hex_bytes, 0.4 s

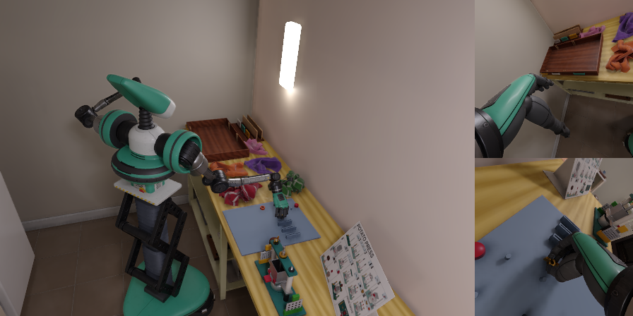R 298 1201 1383, 0 100 0, 39 1 -92, 10, tips 16 32 124, 21 57 125, 4 57 125, -12 53 121, -28 53 109. L -469 794 1835, 0 100 0, -50 0 -87, 96, tips 15 12 123, 21 -106 124, 4 -106 125, -13 -107 122, -28 -104 102. Base. Camera 2044, 2 52 86, 100 -4 0

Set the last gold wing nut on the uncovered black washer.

7A38C45E77FF801753FFF800800800800800800800800800800800800800800800800800800800800800000800800800800800800800800800800800800800800800800800800
